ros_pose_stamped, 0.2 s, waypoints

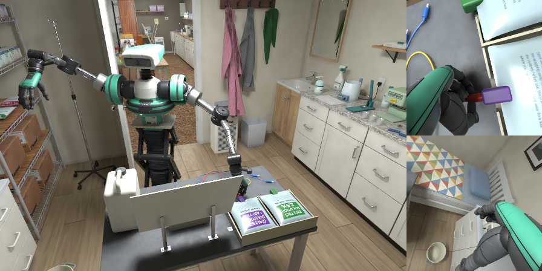R 481 -377 1367, 0 0 -100, 100 0 0, 96, tips 15 -12 123, 21 106 124, 4 106 125, -13 107 122, -28 104 102. L 462 572 834, 45 -29 -85, 53 -68 51, 0, tips 12 -36 105, 18 -58 108, 6 -45 62, -10 -43 56, -22 -42 51. Base. Camera 1503 498 1754, -88 -9 -46, -9 100 -2
right_pose: {position: {x: 0.4811, y: -0.3770, z: 1.3666}, orientation: {x: -0.706, y: -0.708, z: -0.001, w: 0.001}}
right_gripper: {position: 0.0960}
right_thumb: {thumb_x: 0.0150, thumb_y: -0.0120, thumb_z: 0.1231}
right_index: {index_x: 0.0211, index_y: 0.1056, index_z: 0.1242}
right_middle: {middle_x: 0.0040, middle_y: 0.1063, middle_z: 0.1253}
right_ring: {ring_x: -0.0125, ring_y: 0.1067, ring_z: 0.1216}
right_little: {little_x: -0.0281, little_y: 0.1044, little_z: 0.1022}
left_pose: {position: {x: 0.4621, y: 0.5721, z: 0.8342}, orientation: {x: 0.900, y: 0.335, z: 0.166, w: 0.222}}
left_gripper: {position: 0.0001}
left_thumb: {thumb_x: 0.0116, thumb_y: -0.0361, thumb_z: 0.1046}
left_index: {index_x: 0.0184, index_y: -0.0576, index_z: 0.1077}
left_middle: {middle_x: 0.0064, middle_y: -0.0450, middle_z: 0.0624}
left_ring: {ring_x: -0.0100, ring_y: -0.0428, ring_z: 0.0559}
left_little: {little_x: -0.0216, little_y: -0.0418, little_z: 0.0510}
base: {forward: 0.0000, left: 0.0000, turn_left: 0.000}

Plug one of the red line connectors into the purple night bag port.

right_pose: {position: {x: 0.4840, y: -0.3749, z: 1.3661}, orientation: {x: -0.706, y: -0.708, z: 0.001, w: 0.002}}
left_pose: {position: {x: 0.4605, y: 0.5707, z: 0.8332}, orientation: {x: 0.913, y: 0.280, z: 0.184, w: 0.232}}
left_gripper: {position: 0.0000}
left_thumb: {thumb_x: 0.0203, thumb_y: -0.0571, thumb_z: 0.0916}
left_index: {index_x: 0.0233, index_y: -0.0355, index_z: 0.0921}
left_ring: {ring_x: -0.0102, ring_y: -0.0425, ring_z: 0.0558}
left_little: {little_x: -0.0212, little_y: -0.0418, little_z: 0.0513}
base: {forward: 0.0002, left: 0.0001, turn_left: 0.000}
